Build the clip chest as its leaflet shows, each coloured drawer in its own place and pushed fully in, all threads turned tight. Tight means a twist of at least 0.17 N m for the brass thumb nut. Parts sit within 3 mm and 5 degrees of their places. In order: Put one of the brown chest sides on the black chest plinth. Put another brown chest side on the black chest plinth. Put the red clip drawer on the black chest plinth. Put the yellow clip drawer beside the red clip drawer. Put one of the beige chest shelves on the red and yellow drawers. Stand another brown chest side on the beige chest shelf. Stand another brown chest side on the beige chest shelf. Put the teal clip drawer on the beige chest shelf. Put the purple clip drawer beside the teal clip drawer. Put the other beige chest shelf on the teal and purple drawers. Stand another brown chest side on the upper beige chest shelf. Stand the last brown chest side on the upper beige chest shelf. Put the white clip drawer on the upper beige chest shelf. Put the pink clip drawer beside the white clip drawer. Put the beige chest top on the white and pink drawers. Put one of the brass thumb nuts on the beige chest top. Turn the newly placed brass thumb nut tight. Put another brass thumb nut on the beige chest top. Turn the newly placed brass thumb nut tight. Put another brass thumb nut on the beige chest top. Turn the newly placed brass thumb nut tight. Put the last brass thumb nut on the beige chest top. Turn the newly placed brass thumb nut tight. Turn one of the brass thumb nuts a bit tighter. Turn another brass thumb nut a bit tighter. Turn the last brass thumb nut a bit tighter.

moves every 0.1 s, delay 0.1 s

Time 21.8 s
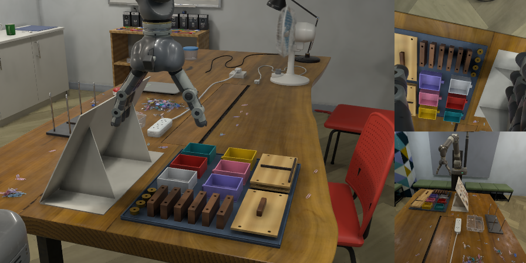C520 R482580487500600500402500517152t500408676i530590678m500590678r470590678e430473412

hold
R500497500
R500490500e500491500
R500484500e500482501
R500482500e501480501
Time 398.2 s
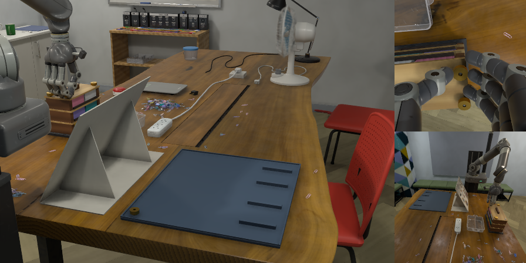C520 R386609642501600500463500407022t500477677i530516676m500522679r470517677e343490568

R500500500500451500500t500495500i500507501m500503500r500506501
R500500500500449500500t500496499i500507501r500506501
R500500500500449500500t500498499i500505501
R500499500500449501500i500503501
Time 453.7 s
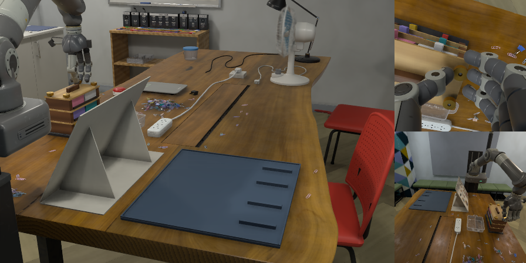C520 R385609690500600500529500596018t500479676i530513677m500521679r470515676e383512595

R501500500500551500500t500508497m500492498
R501499500500552500500t500507497
R501499500500553500500m500493498
R501500500500553500500t500506498r500501501
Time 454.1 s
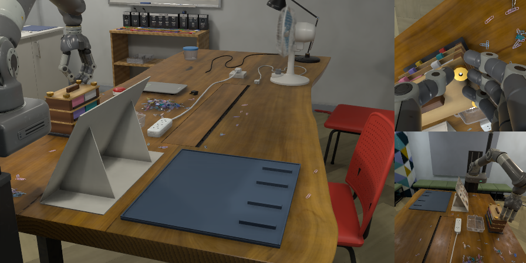C520 R385609690500600500589500546018t500479676i530513677m500521679r470515676e379513596

R501500500500552499500i500501500
R501500500500553499500
R501500500500553500500
R501500499500553500500
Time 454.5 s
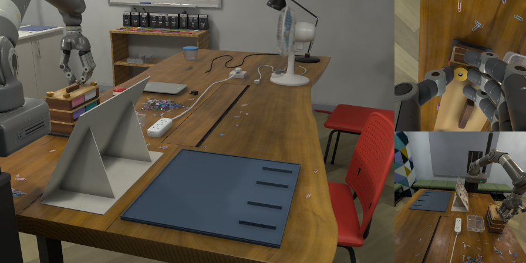C520 R385609691500600500594500467019t500479676i530514677m500521679r470516677e374514596

R501500499500553500500
R501500500500553499500
R501499499500552499500
R501500499500552500500
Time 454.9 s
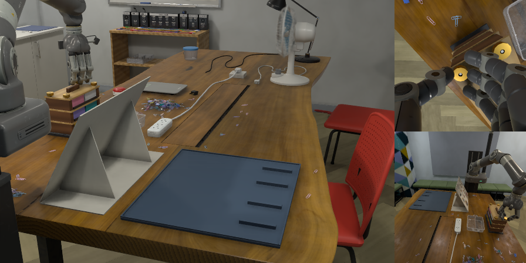C520 R385609691500600500540500409019t500479676i530514677m500521679r470516677e368516596

R501500499500553500500
R500499499500553500500
R500500499500549500500
R500500499500539500500
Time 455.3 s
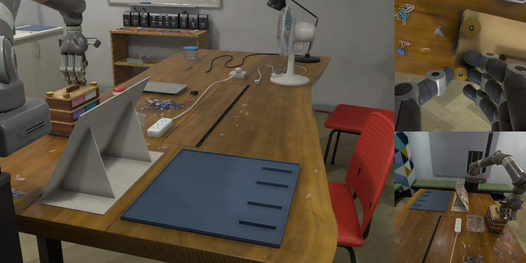C520 R385609690500600500463500407019t500479676i530514677m500521679r470516677e364518596

R500499500500526500500r500499500
R500499500500512500500
hold
hold
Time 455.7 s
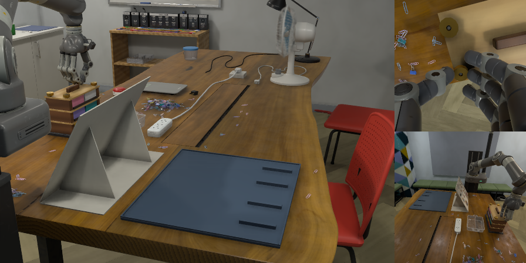C520 R385609691500600500442500419019t500479676i530514677m500521679r470515677e362519596

R500499499500495500500t500503499m500495499
R500498499500488500500t500501500m500499500
R500498500500478500500t500499500i500501500m500501500r500502500
R500499500500467500500t500498500i500503500m500503500r500503500
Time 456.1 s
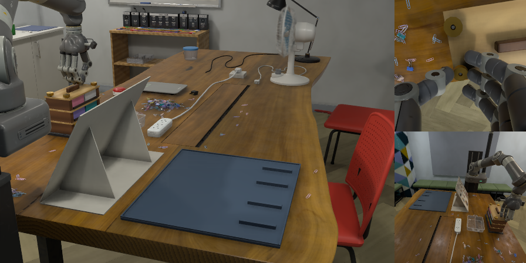C520 R385609690500600500458500409020t500478676i530514677m500522679r470515677e363518596

R500500500500457500500t500496500i500505500m500504500r500505500
R500500499500450500500t500494499i500508500m500505499r500508500
R501500499500447500500t500494500i500508501m500503499
R500499500500447500500t500497500r500506501
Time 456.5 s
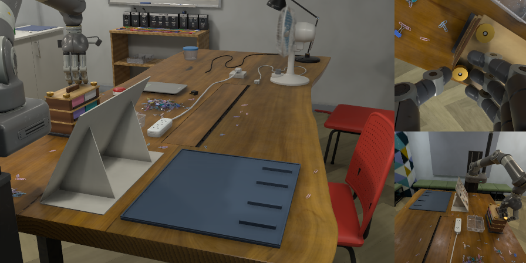C520 R385609690500600500520500402028t500474676i530520677m500526679r470521677e366516596

R500500500500447500500i500504501
R500500500500447500500m500499500
R500500500500447500500
R500499500500447500500
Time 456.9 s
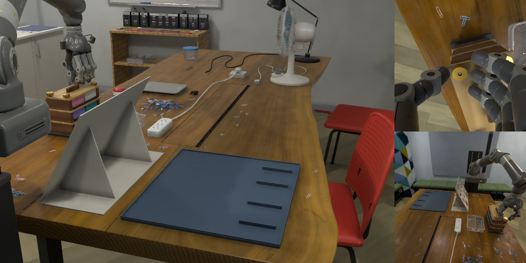C520 R385609690500600500590500457030t500472676i530525678m500526678r470525678e373514596

R500500500500447500500
R501500500500448500500
R500500500500448500500
R500499500500449500500
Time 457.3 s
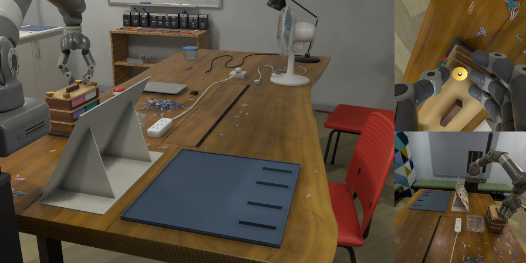C520 R385609691500600500593500536030t500472676i530525678m500526678r470525678e378513595

R500500499500450500500
R500500499500450500500
R500500500499449500500
R500499500499449500500
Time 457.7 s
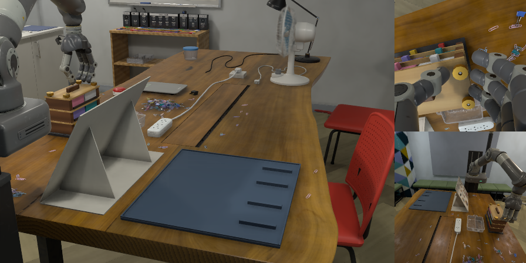C520 R385609690500600500550499587030t500472676i530525678m500526678r470525678e381512595

R501500500500450500500
R500499500500450500500
R500500500500450500500
R500501500500449500500
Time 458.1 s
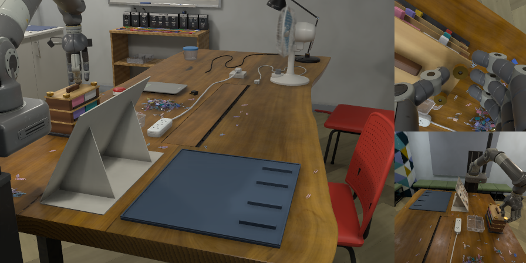C520 R385608691500600500465500594030t500472676i530525678m500526678r470525678e386512595

R501500500500449500500
R500499500499450500500
R500500500499450500500
R499501500500449500500
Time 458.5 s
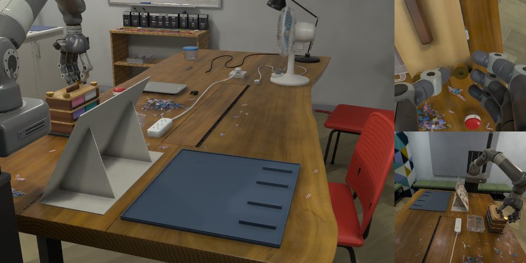C520 R385609691500600500409500541030t500472676i530525678m500526678r470525678e390513595

R500500499500450500500
R500499499500450500500
R500500500500449500500
R500501500500449500500e514506501
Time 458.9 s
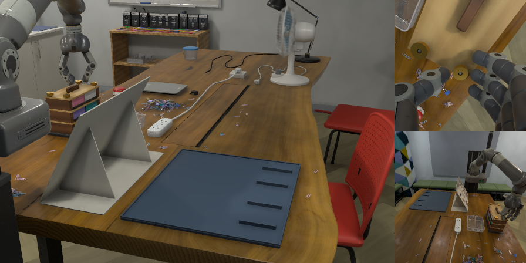C520 R385608690500600500406500465030t500472676i530525678m500526678r470525678e394514595

R500500500500451500500e521510501
R501499500500458500500
R501500500500466500500
R499501500500473500500
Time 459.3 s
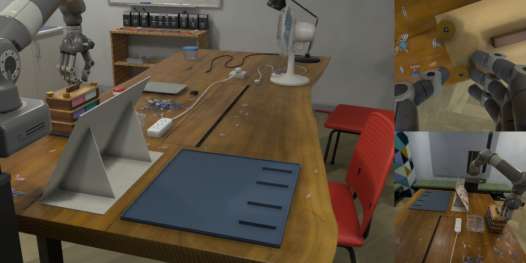C520 R385609690500600500447500415030t500472676i530525678m500526678r470525678e400516595

R499502500500481500500
R500501500500491500500
hold
R500500500500500500500
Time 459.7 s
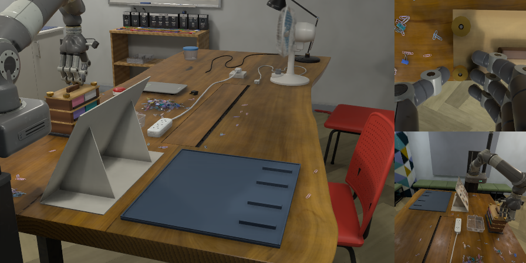C520 R385609690500600500463500407030t500472676i530525678m500526678r470525678e400517595

hold
Rt500505500i500496501m500494500r500495500
R500499500500502500500
R500499500500506500500t500505500i500495500m500494500r500495500
R500499500500516500500t500505500i500495500m500496500r500495500
R500499500500525500500t500502499i500498499m500498499r500499499
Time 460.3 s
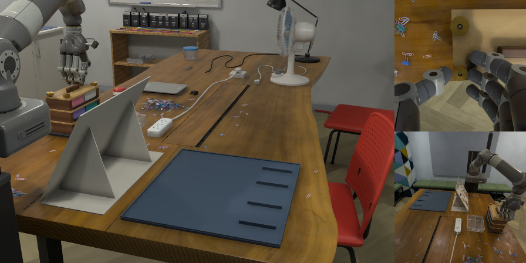C520 R385609690500600500456500410021t500476676i530521678m500521679r470521678e400517595

R500500500500535500500t500504498i500498499m500496498r500498499
R500500500500543500500t500507497i500497499m500494498r500498499
R500500500500547500500t500508497i500497499m500494498e486494500
R500500500500549500500i500496499m500493498r500497499
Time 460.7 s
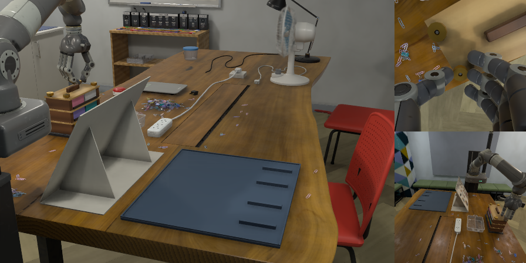C520 R385609690500600500414500448019t500479675i530518677m500521678r470518677e396515595

R500499500500550500500t500507498m500492498r500497499
R500499500500551500500
R500499500500551500500
R500500500500550500500t500507498m500491497
